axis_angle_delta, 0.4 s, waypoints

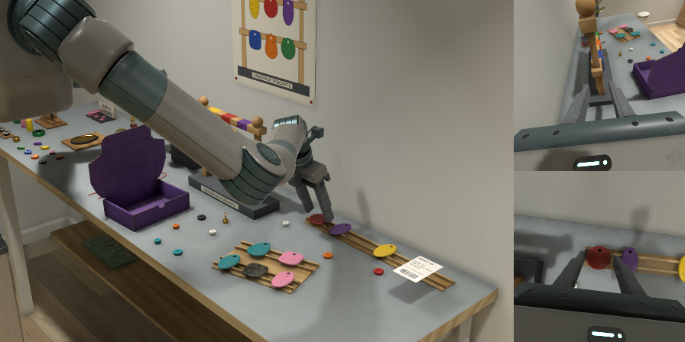R 678 -218 38, 37 3 -93, 9 -100 0, 63. L 565 231 127, 10 -86 -50, -99 -12 0, 42. Base. Camera -296 -1435 826, 50 77 -40, 83 -55 -2

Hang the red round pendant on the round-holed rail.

right position: 0.6 0.1 -1.3; rotation: 0.27 -0.96 -0.07 0.1
left position: 0.0 0.1 0.0; rotation: 0.00 -0.22 -0.98 0.5
base: 0.0 0.0 0.0
